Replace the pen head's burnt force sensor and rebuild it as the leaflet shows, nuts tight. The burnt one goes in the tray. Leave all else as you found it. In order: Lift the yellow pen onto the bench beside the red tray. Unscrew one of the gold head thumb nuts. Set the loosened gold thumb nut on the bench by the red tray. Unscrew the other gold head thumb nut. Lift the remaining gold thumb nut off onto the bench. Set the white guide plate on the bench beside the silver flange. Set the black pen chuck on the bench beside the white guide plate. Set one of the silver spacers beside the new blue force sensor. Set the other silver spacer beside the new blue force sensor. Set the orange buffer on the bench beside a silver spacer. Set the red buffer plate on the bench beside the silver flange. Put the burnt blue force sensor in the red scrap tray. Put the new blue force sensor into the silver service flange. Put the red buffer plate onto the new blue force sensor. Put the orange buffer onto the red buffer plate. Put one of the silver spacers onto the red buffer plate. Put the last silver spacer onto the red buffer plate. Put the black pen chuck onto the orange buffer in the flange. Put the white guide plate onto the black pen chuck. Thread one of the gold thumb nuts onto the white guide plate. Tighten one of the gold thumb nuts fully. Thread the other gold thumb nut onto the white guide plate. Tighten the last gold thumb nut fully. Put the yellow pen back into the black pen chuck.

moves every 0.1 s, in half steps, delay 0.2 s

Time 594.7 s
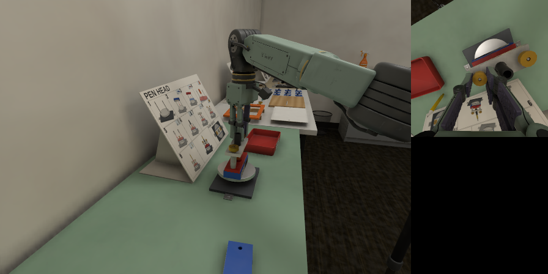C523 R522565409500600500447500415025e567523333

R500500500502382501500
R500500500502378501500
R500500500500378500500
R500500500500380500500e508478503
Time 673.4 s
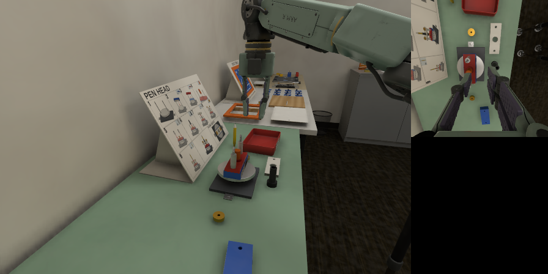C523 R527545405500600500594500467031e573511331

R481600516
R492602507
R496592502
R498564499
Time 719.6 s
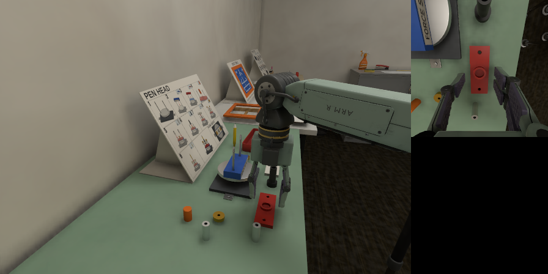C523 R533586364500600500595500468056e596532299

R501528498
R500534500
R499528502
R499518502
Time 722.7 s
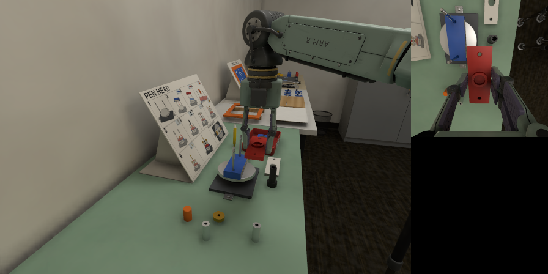C523 R527557379501600500595499468041e585516313

R475516561
R486524529
R494518511
R499506504502502501500
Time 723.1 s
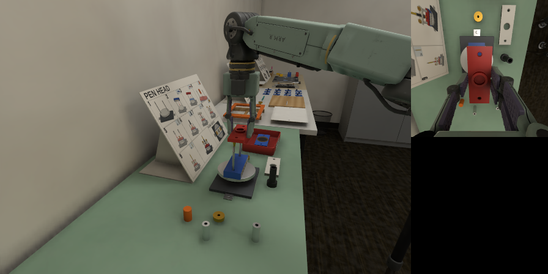C523 R519558397501600500595499468041e573515328

R500500500
hold
hold
hold
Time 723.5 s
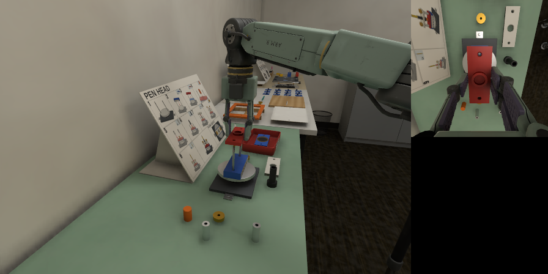C523 R519559398500600500594500467041e572516327

R500508500
R500516500
R500524500
R500528500
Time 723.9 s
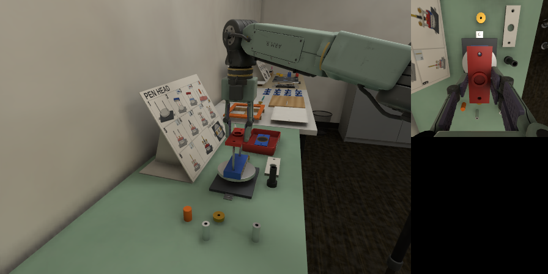C523 R519561398500600500594500467041e572517327

R500542500
R500554500
R500558500
R500554500
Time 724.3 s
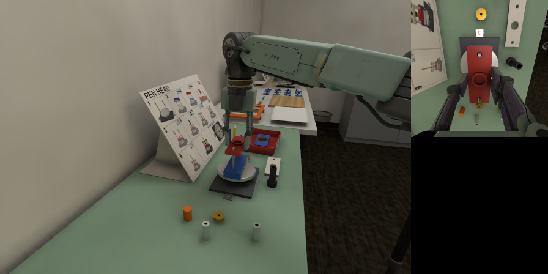C523 R519568398500600500594500467041e572519326

R500544500
R500528500
R500512500
hold
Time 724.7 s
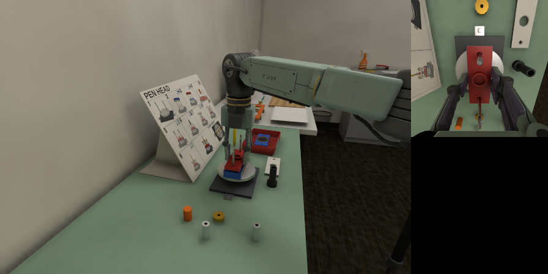C523 R519580398500600500594500467041e571525324

hold
R500502500500500500513
hold
hold
hold
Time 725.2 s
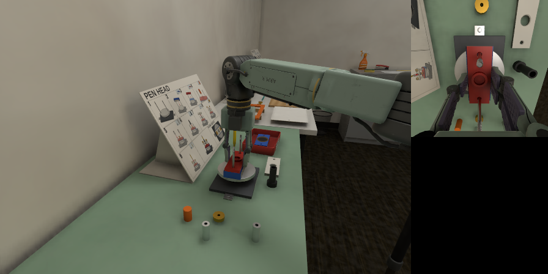C523 R519580398500600500594500467047e571526324

hold
hold
R500490500
R500474500
R500450497500500500481
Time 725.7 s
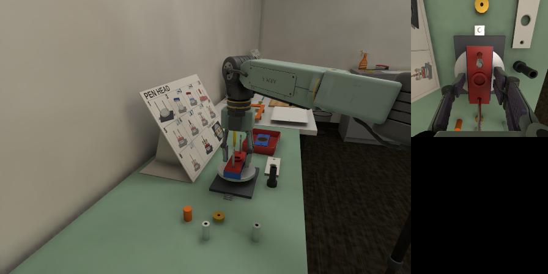C523 R519580398500600500594500467054e571525324

R498422496
R491404488
R481402478
R467420461
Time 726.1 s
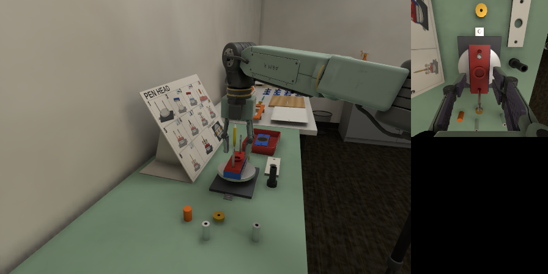C523 R518567397500600501594500467043e572518326

R455452444
R444490431
R440524426
R437546424
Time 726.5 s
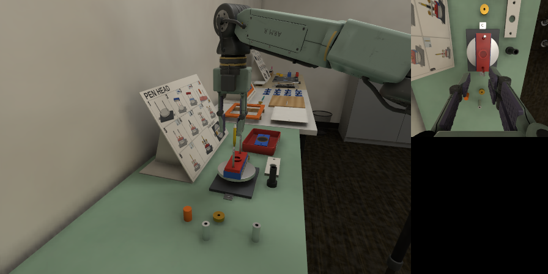C523 R510552388500600501594500467035e573515327

R440556426
R442560430
R442560430
R446566435
